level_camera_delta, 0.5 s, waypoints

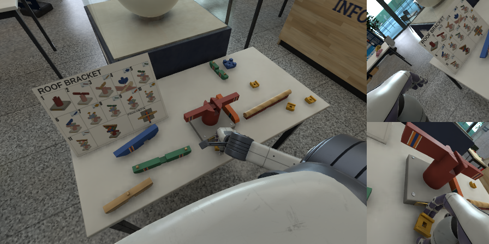R 152 677 357, 0 100 0, 2 0 100, 46, tips 15 16 124, 24 77 125, 6 77 126, -10 40 66, -21 39 60. L -488 391 98, 0 100 0, 15 0 -99, 96, tips 15 12 123, 21 -106 124, 4 -106 125, -13 -107 122, -28 -104 102. Base. Camera 1436, 0 82 58, 100 0 0

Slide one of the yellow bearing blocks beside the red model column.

R500500500500500500483t500508500i500491500m500491500r500500500l500500500
